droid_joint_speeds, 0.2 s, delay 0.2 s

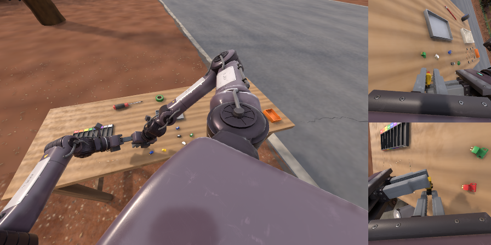R joints 82 74 -122 122 -10 -22 -27, 464 -200 855, 56 35 -75, -43 -64 -63, 10. L joints 68 -8 -89 36 -53 37 -101, 496 -221 871, -30 -78 -54, -70 -20 68, 14. Torso joints 742. Camera 93 -68 1446, 30 -53 -79, -87 -50 0

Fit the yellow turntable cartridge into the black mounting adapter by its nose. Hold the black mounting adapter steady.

[0.00, 0.00, 0.00, 0.00, 0.00, 0.00, 0.00, 1.00, 0.03, -0.03, -0.04, -0.05, -0.02, 0.05, -0.01, 1.00, 0.000]
